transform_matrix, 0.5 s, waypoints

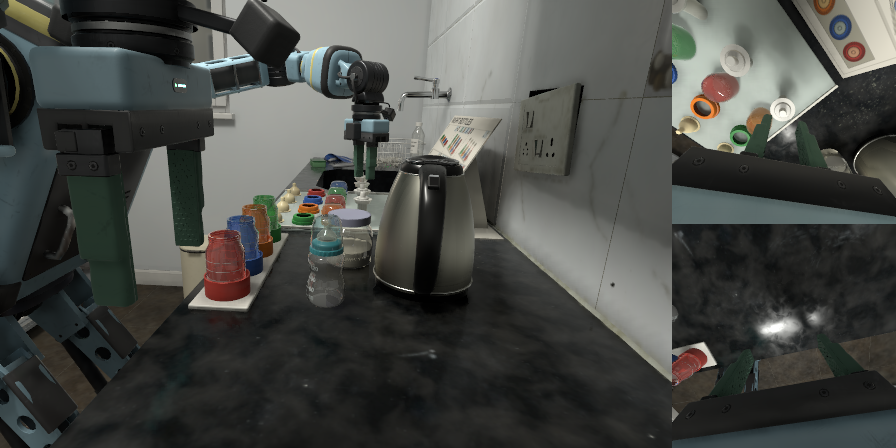R 402 -431 180, 0 1 -100, -1 -100 -1, 89. L 546 261 133, 1 -1 -100, 58 -81 1, 34. Base. Camera 534 -680 276, -5 96 -27, 100 6 3
right matrix: 1.000 -0.008 0.002 0.402 -0.008 -1.000 0.012 -0.431 0.002 -0.012 -1.000 0.180; gripper: 0.089
left matrix: 0.812 0.584 0.012 0.546 0.584 -0.812 -0.010 0.261 0.004 0.015 -1.000 0.133; gripper: 0.034
base: 0.000 0.000 0.000

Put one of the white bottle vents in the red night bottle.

left matrix: 0.812 0.584 0.014 0.545 0.584 -0.812 -0.001 0.263 0.011 0.009 -1.000 0.090
